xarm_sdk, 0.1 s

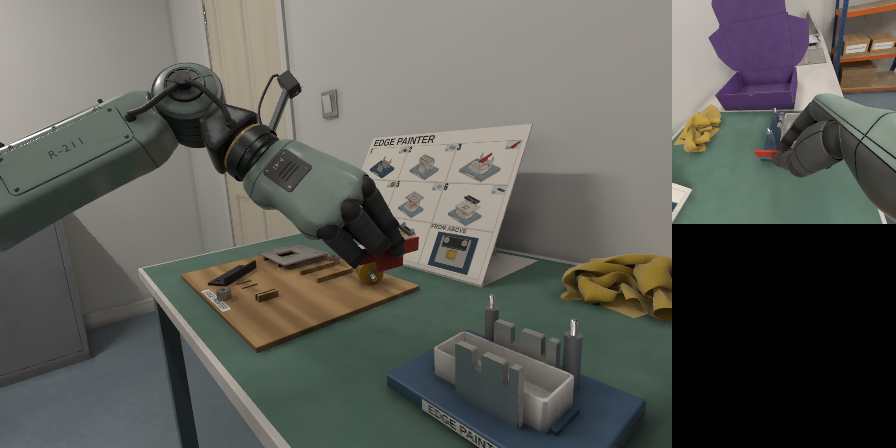R 636 -308 139, 67 -13 -73, -28 -96 -8, 0, tips 19 47 148, 22 65 150, 8 54 76, -13 51 67. Camera 310 -566 251, 68 70 -20, 71 -70 -7
arm.set_servo_cartesian([636.1, -307.6, 138.6, -173.4, -42.4, -20.7])
arm.set_gripper_position(0)
arm.move_thumb(19.4, 47.2, 148.4)
arm.move_index(22.0, 65.1, 150.2)
arm.move_middle(8.1, 54.3, 76.1)
arm.move_ring(-13.4, 51.3, 67.1)

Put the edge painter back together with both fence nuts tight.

arm.set_servo_cartesian([633.9, -358.9, 134.0, -172.9, -42.8, -22.3])
arm.move_thumb(20.8, 56.7, 145.5)
arm.move_index(23.6, 55.7, 146.6)
arm.move_middle(8.1, 53.4, 76.6)
arm.move_ring(-13.3, 50.9, 67.3)
